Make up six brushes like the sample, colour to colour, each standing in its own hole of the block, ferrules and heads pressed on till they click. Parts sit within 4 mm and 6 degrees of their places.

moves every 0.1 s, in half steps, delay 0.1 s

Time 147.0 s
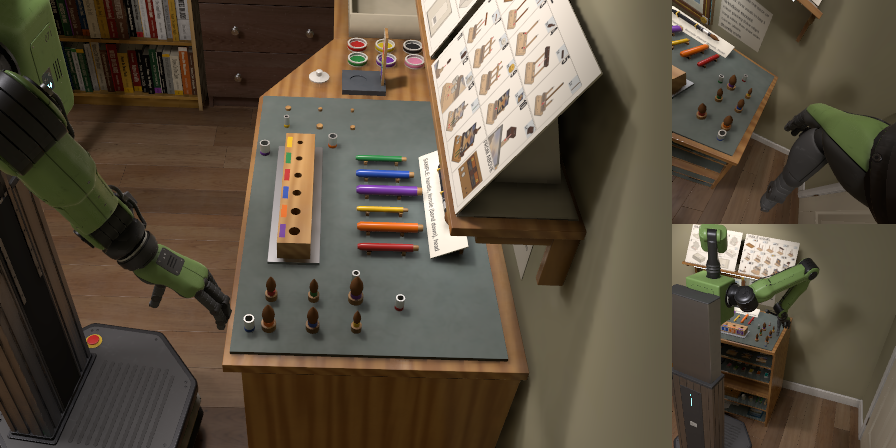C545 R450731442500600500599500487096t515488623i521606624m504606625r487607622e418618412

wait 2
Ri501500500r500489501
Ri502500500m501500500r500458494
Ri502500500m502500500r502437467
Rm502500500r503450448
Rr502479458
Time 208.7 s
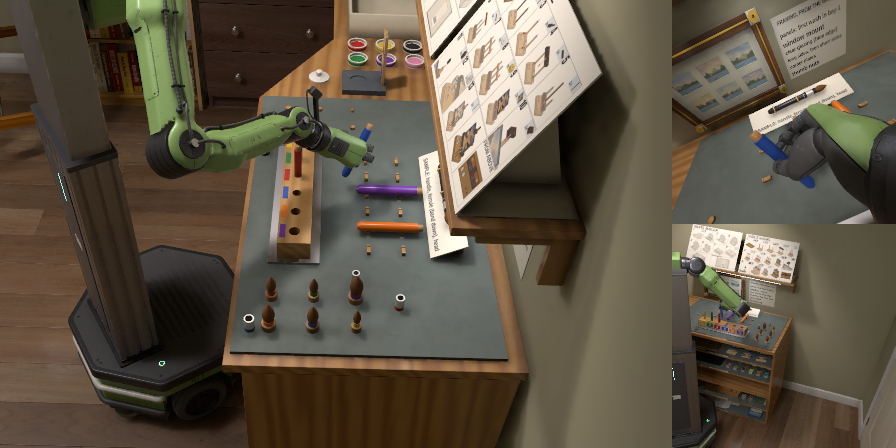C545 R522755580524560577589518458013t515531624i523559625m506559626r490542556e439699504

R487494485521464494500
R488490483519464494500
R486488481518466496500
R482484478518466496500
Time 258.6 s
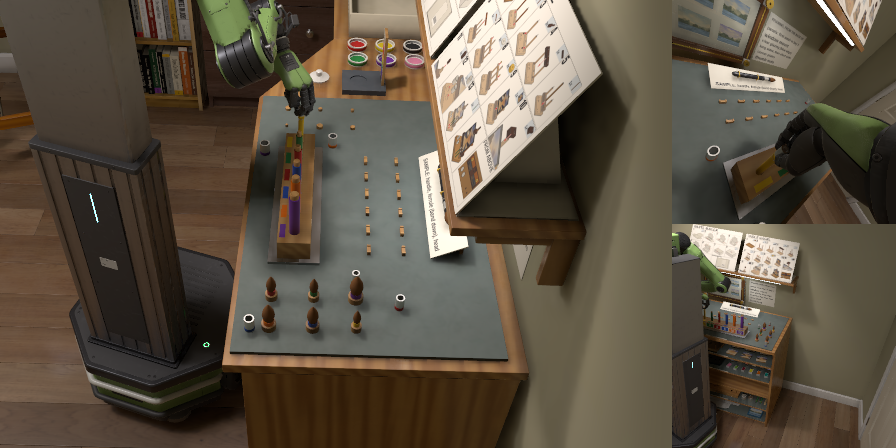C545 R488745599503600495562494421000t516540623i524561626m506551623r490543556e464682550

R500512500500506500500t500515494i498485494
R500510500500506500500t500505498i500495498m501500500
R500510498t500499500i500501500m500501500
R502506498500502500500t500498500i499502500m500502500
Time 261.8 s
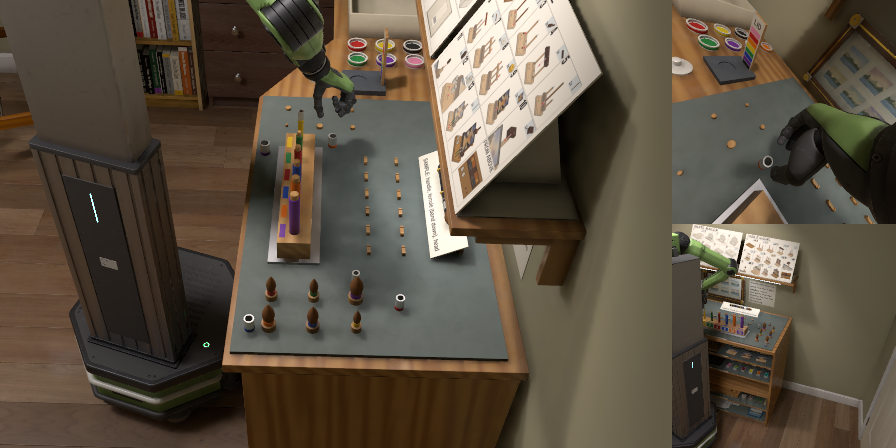C545 R506756614491599495587510548035t515522624i524572626m506571625r490540566e487658547

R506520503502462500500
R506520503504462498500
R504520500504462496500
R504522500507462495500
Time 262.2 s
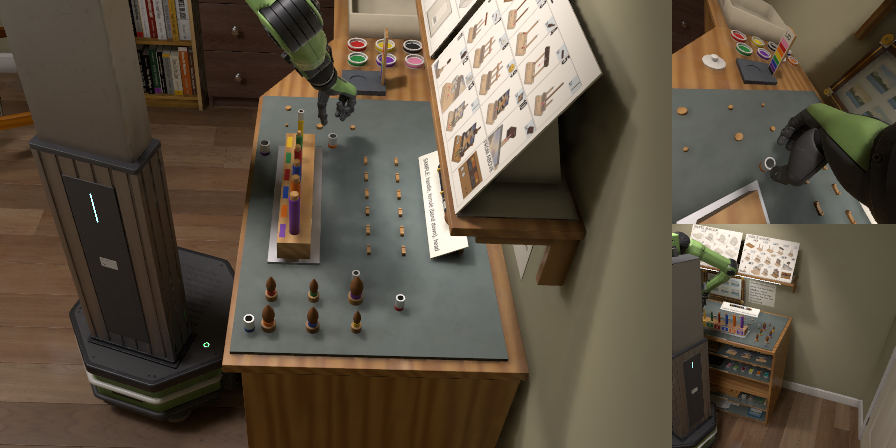C545 R508761614494600495570508571035t515522624i524572626m506571625r490540566e486659547

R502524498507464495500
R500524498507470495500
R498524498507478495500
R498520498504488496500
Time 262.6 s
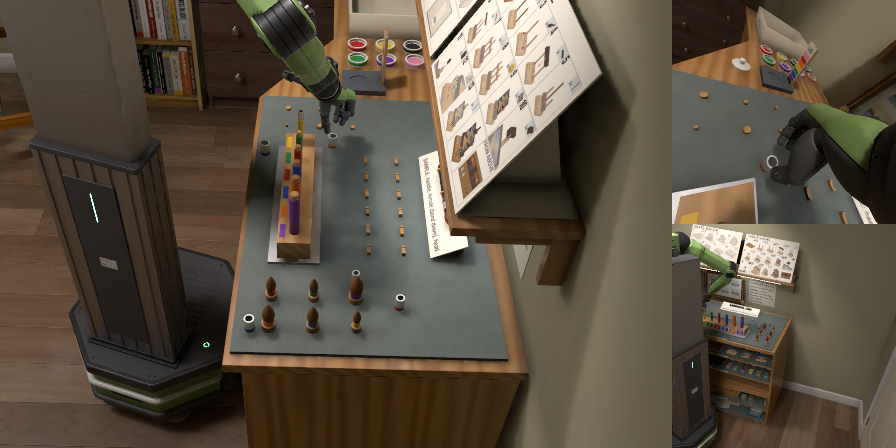C545 R508766614499600499553501585035t515522624i524572626m506571625r490540566e482663546

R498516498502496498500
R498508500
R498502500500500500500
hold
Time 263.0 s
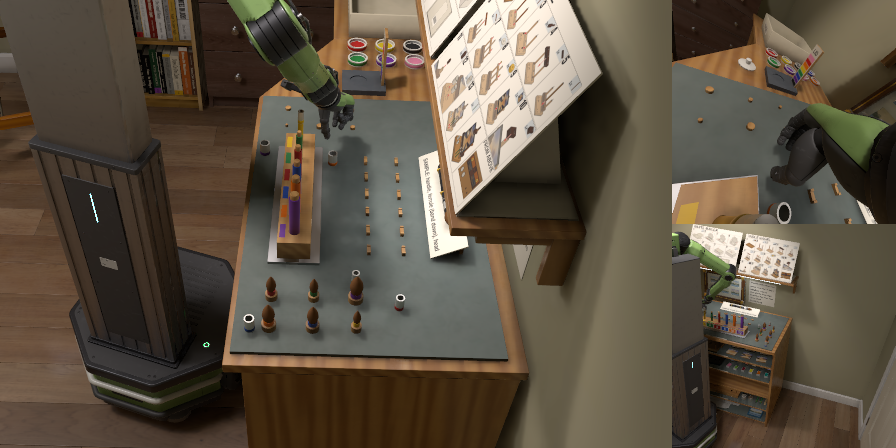C545 R508768614500600500551500586035t515522624i524572626m506571625r490540566e480665546

hold
hold
R501492486500488500500
R501484470500476502500
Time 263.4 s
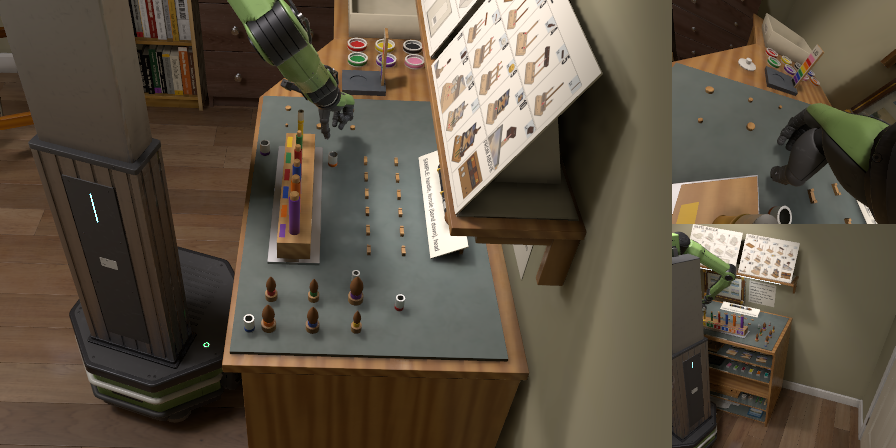C545 R508767613500600500548500588035t515522624i524572626m506571625r490540566e481664546

R496480451498466504500
R494482439495464506500
R498498438498474502500
R505516446502486498500
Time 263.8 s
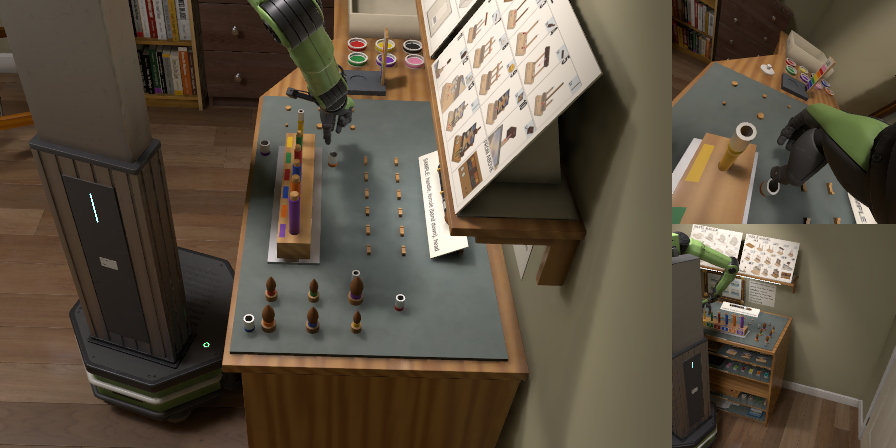C545 R507765601498600498527502596035t515522624i524572626m506571625r490540566e487654544

R505520464502494496500
R504514482502500496500
R500508496
R500504500
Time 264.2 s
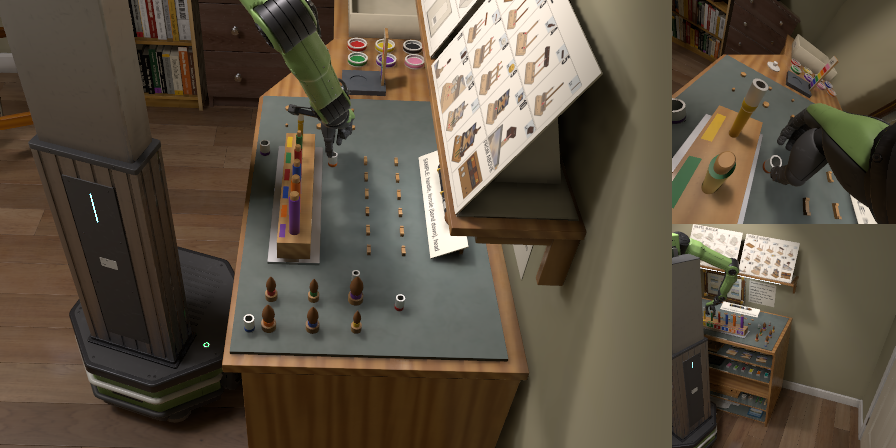C545 R508768596500600500525500597035t515522624i524572626m506571625r490540566e483657543

hold
hold
R500508498500506500500
R500518496498514500500
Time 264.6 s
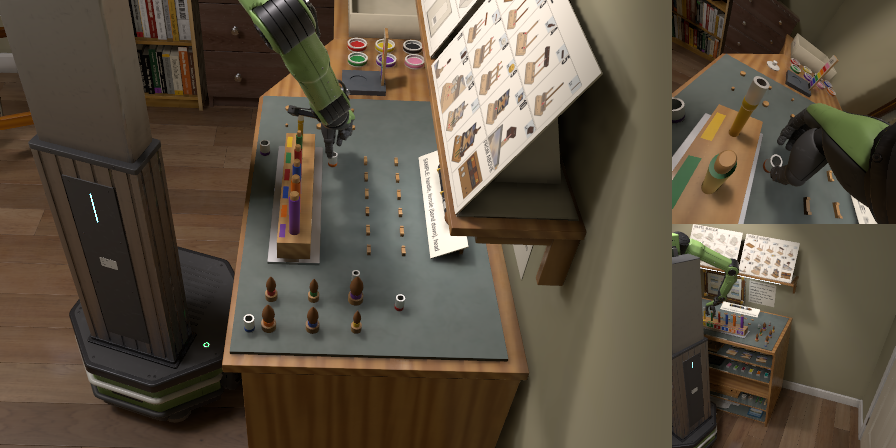C545 R508769596500600500527500596035t515522624i524572626m506571625r490540566e483658543

R500522496498518500500
R500522498500516500500t500501500i499499500
R500518500500512500500t500506499i499497499m500498499r500500499
R498514500500508500500t500502500i500498500m500498500r499500500
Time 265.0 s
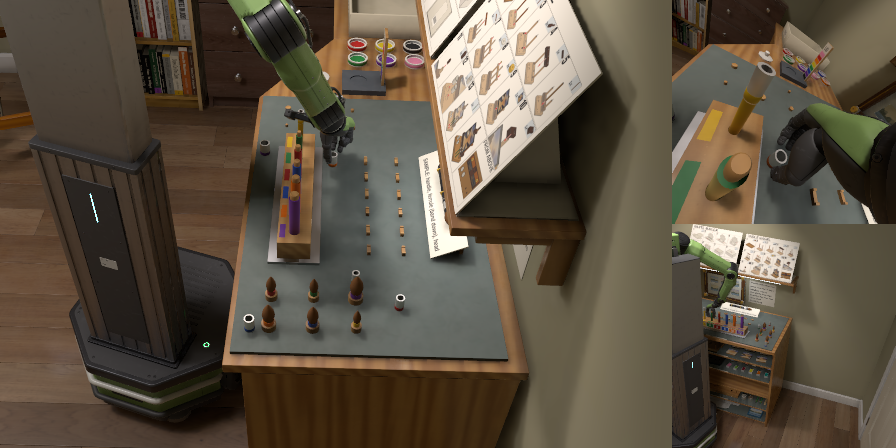C545 R508773596500600500538500593032t515523624i523570625m506571625r490540566e478663543

R500506500500504500500t500504500i500498500m500498500r500500499
R500502500t500507498i500496499m500496499r500500498
Rt500499500i500499500m501500500r500500501
Rt500501501i500497501m500497501
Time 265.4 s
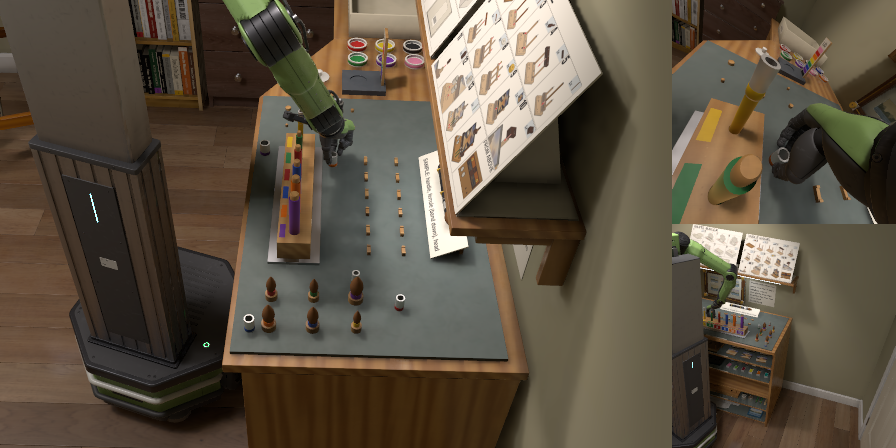C545 R508774596500600500539500592023t515529623i523567625m506568624r490540564e478664543

Rt500507501i500491501m500490501
Rt500502500i500498500m500498500r501500500
Rt500502500i500496499m500498500
Rt500504499i500496499m500497499
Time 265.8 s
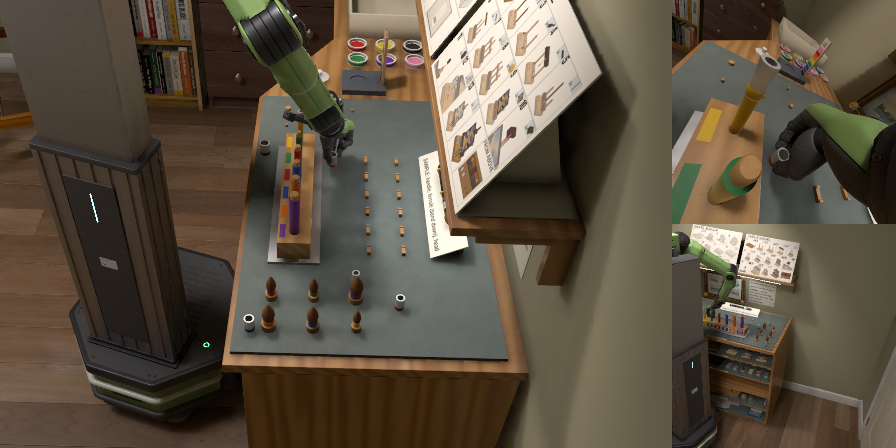C545 R508774596500600500539500592019t515530624i524563626m506564626r490540566e478664543

Rt500509498i499493499m500494499r499500498
Rt501510497m500494498r499500497
hold
Ri499495498r500500497
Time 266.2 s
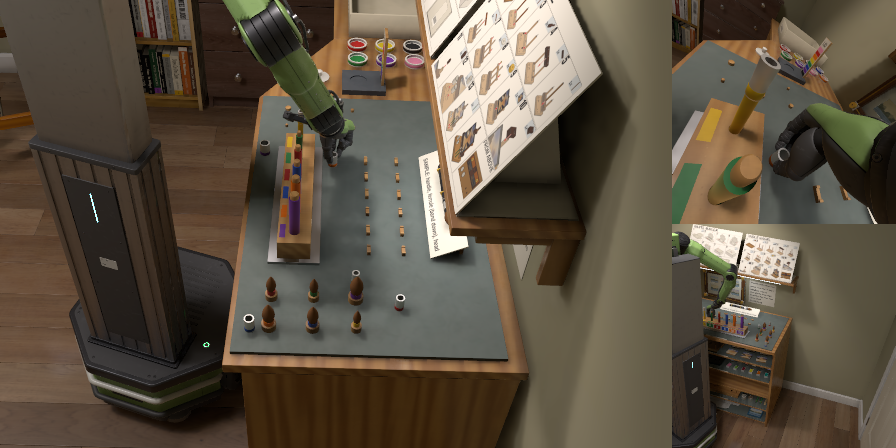C545 R508774596500600500539500592015t515531624i524561626m506562626r490540563e478664543

Ri499494498r500500497
hold
R500498500r500501497
R500486500500492500500
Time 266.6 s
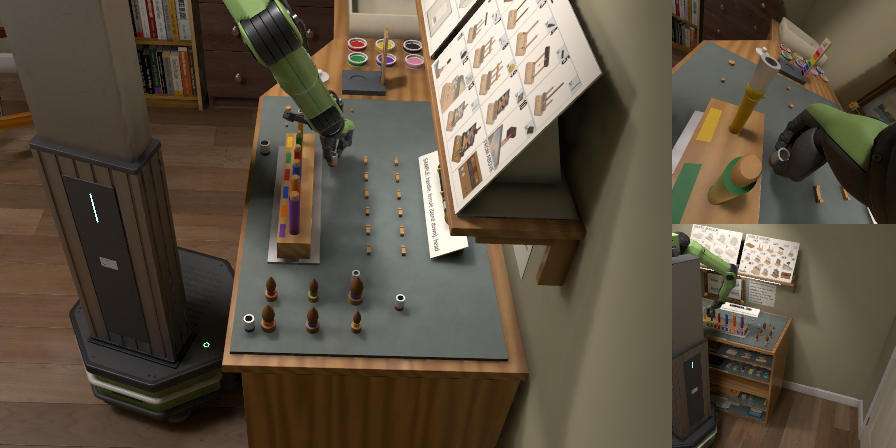C545 R508774596500600500539500592015t515531624i524560626m506562625r490541560e478664543

R500472504500484500500
R496464518498482500500r500501497
R493460535498486502500
R488460563496502502500
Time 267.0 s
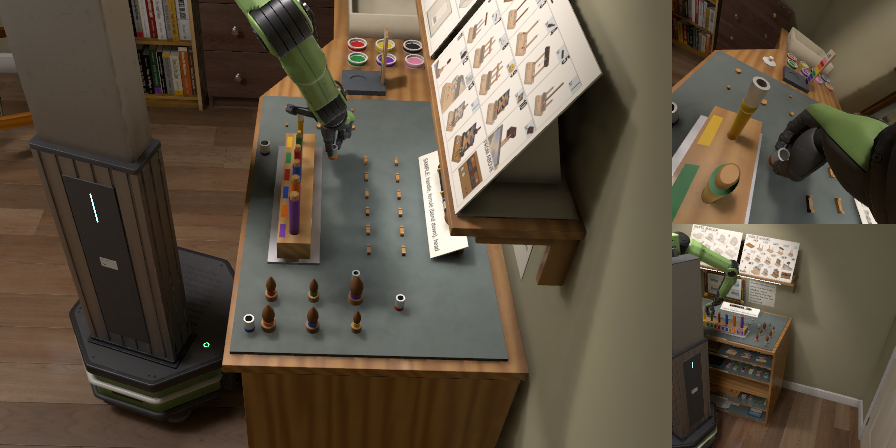C545 R508767599499600499529502596015t515531624i524560626m506562625r490542557e484657544

R484460585496518502500
R481458597498528500500
R479456594498532496500t502511497r500501500
R478452590501534494500t502512497i499494498m500494498
